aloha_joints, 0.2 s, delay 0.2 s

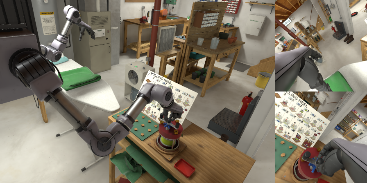R joints 19 38 102 33 -83 13, 549 -469 211, 0 0 -100, 99 -10 -1, 16, tips 14 32 124, 22 62 125, 5 63 125, -11 40 63, -27 38 56. L joints 53 27 97 28 -112 3, 592 425 415, 0 0 -100, -100 0 0, 96, tips 15 12 123, 26 -105 124, 5 -106 125, -16 -106 122, -40 -102 103. Torso joints 804. Base. Camera -108 -871 805, 61 61 -51, 73 -68 7
[0.924, 0.474, 1.689, 0.493, -1.953, 0.058, 1.00, 0.015, 0.012, 0.123, 0.026, -0.105, 0.124, 0.005, -0.106, 0.125, -0.016, -0.106, 0.122, -0.040, -0.102, 0.103, 0.335, 0.658, 1.781, 0.571, -1.443, 0.222, 0.16, 0.014, 0.032, 0.124, 0.022, 0.062, 0.125, 0.005, 0.063, 0.125, -0.011, 0.040, 0.063, -0.027, 0.038, 0.056, 0.804, 0.000, 0.000, 0.000]

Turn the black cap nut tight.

[0.922, 0.473, 1.690, 0.493, -1.953, 0.059, 1.00, 0.015, 0.012, 0.123, 0.026, -0.105, 0.124, 0.005, -0.106, 0.125, -0.016, -0.106, 0.122, -0.040, -0.102, 0.103, 0.455, 0.364, 1.679, -0.113, -1.681, 0.737, 0.15, 0.015, 0.032, 0.124, 0.022, 0.063, 0.125, 0.005, 0.063, 0.125, -0.011, 0.040, 0.063, -0.027, 0.038, 0.056, 0.804, 0.000, 0.000, 0.000]
